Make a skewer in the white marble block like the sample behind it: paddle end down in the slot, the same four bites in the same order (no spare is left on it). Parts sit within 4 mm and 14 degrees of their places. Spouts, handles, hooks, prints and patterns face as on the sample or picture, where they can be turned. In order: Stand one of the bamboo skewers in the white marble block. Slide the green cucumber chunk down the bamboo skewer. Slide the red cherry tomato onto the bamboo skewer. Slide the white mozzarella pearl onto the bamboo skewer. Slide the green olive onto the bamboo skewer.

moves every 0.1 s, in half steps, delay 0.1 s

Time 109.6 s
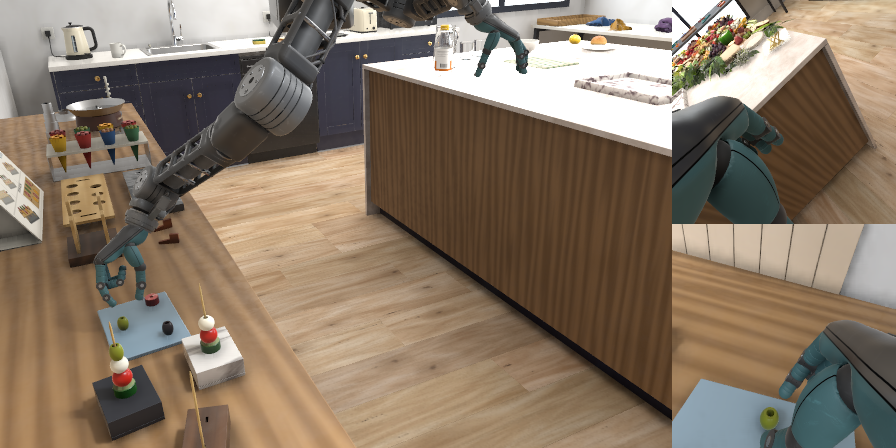C524 R393645490518591462409500458020t515522625i516571625m506543574r490540566e473553491 L601568616500600499401500484096t515512623i521394624m504394625r487393622e548534699

hold
R497506495
R493514488
R490526483
R487534482t500507500i500496500
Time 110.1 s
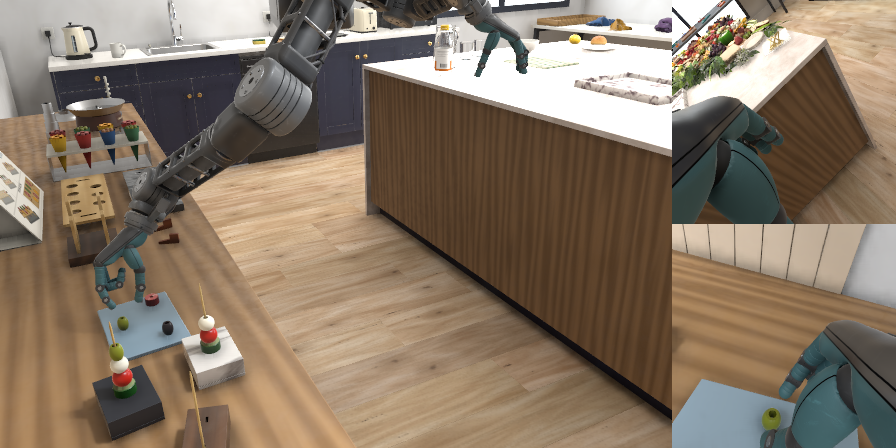C524 R392647489518591462409500458020t515522625i516571625m506543574r490540566e472554493 L601568616500600499401500484096t515512623i521394624m504394625r487393622e548534699

R492538486
R497534495i500495500
R500528500t500506500i500495500
R500520500i500495500
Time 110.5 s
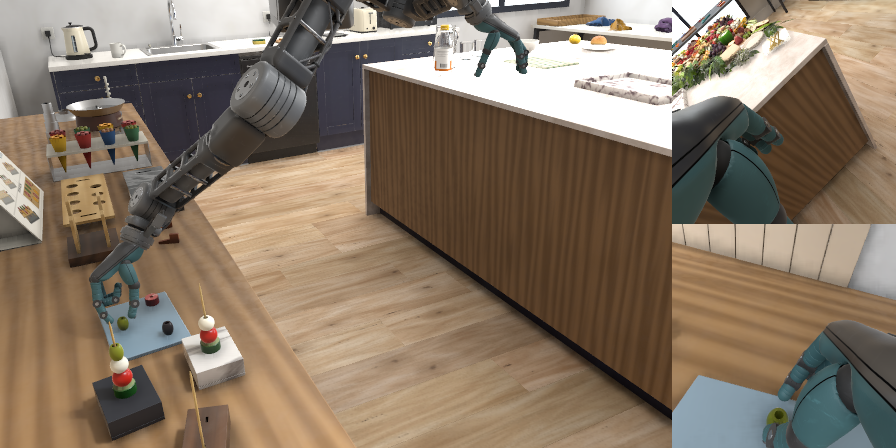C524 R391654487518591462409500458011t515529625i516567625m506543574r490540566e470556497 L601568616500600499401500484096t515512623i521394624m504394625r487393622e548534699

R500510500t500505500i500495500
Rt500501500i500497500
Rt500505498i500496498
Rt500509497i501492497m500500497r500500497
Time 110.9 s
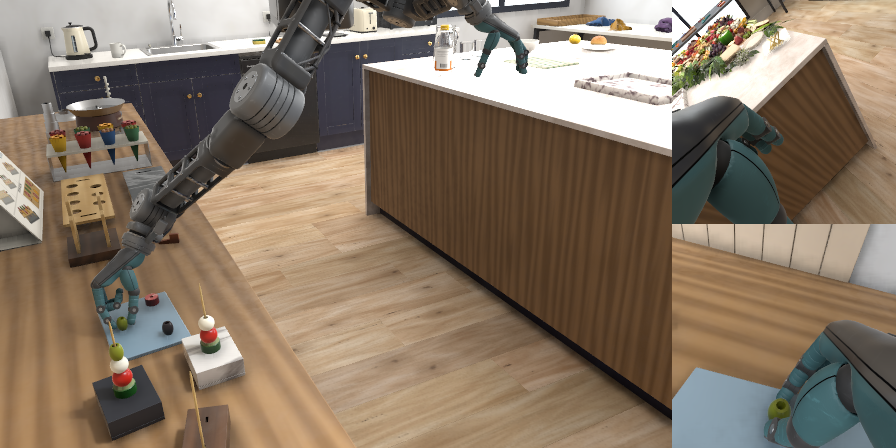C524 R391656487517591462409500458006t515532625i516564626m506543574r490540566e469557498 L601568616500600499401500484096t515512623i521394624m504394625r487393622e548534699

Rt500511496i501491497
Rm500500497r500500497
Rm500500497r500500497
R500494500t501508498m500500497r500500497
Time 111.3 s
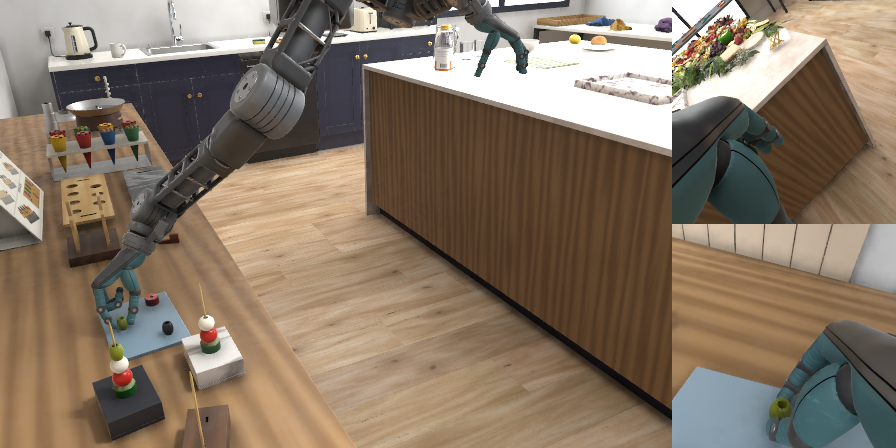C524 R391656487517591462409500458004t515534624i515563625m506544570r490540562e469557498 L601568616500600499401500484096t515512623i521394624m504394625r487393622e548534699

R499482498i501491498m500500497
R501460497500496500500m500500497r500500497
R502436496500490500500
R510422489500480500500m500500497r500501497
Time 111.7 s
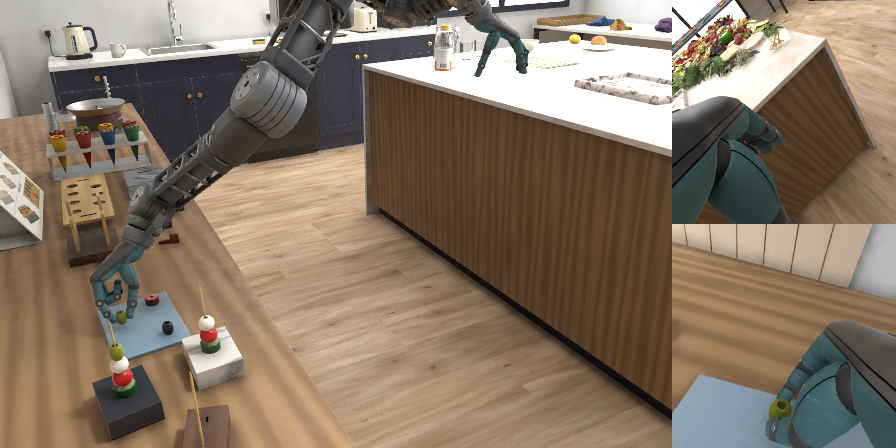C524 R391649487518591462410500456005t515534624i515563625m506544567r490540559e471554494 L601568616500600499401500484096t515512623i521394624m504394625r487393622e548534699

R522418482500470500500
R539422472499466498500m500500497
R553424464499468498500m500501498r500501499
R564426455499470498500
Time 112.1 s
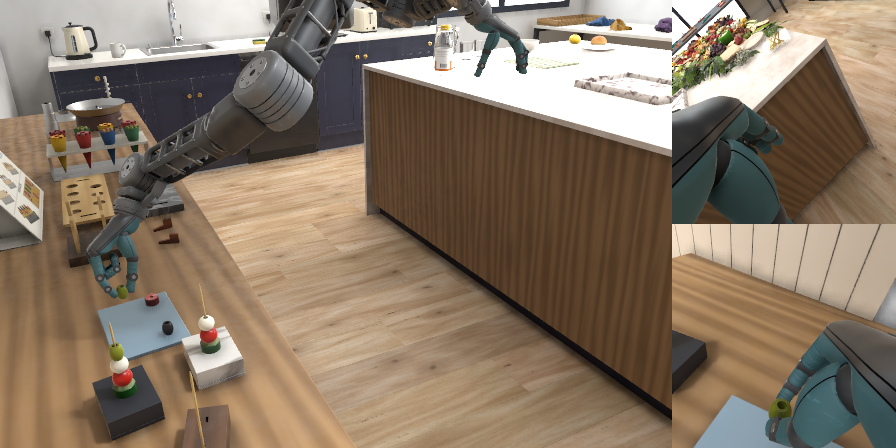C524 R399633482526591467422500438005t515534624i515563625m507544564r490541557e476549484 L601568617500600499401500484096t515512623i521394624m504394625r487393622e548534699

R571428451500468500500
R574432452500466500500m500501499r499501499
R574436452499464498500e547468458
R574442452501464497500
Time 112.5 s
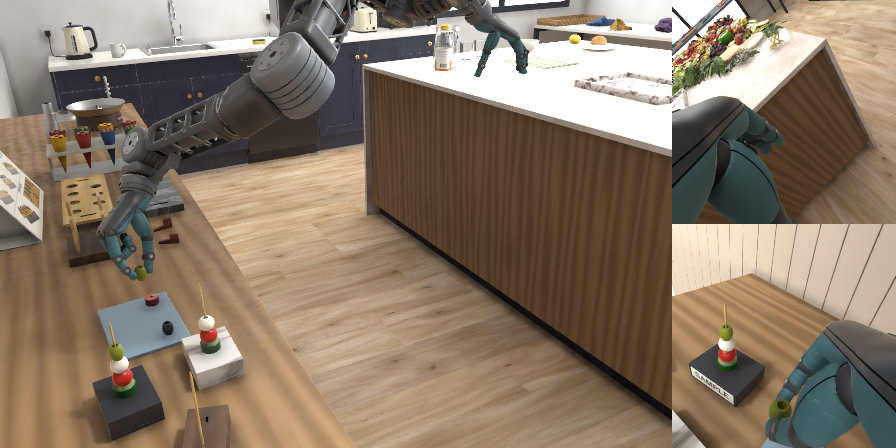C524 R414619473532591474438499422005t515534624i515563625m507545563r490543556e485541474 L601568616500600499401500484096t515512623i521394624m504394625r487393622e548534699

R577454450501464497500
R575468451499466498500
R572486453499470498500
R557498464500476500500
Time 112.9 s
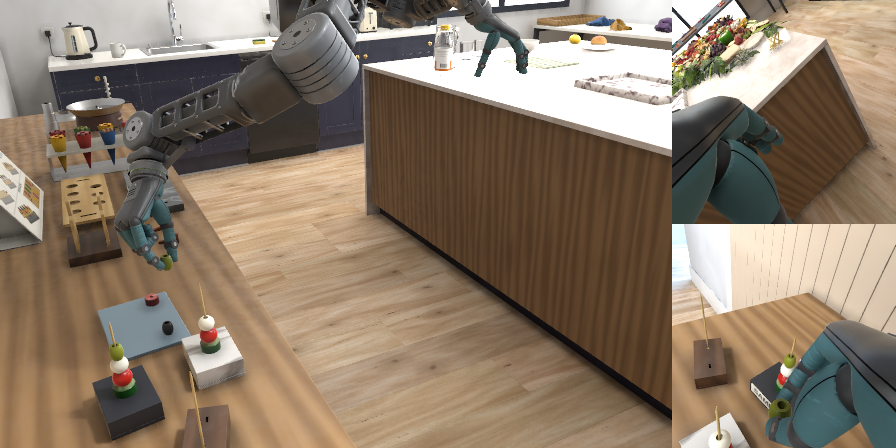C524 R429613463538591482458500409005t515534624i515563625m507545562r489543556e494534468 L601568616500600499401500484096t515512623i521394624m504394625r487393622e548534699

R542504473500484500500
R523504484500490500500
hold
hold
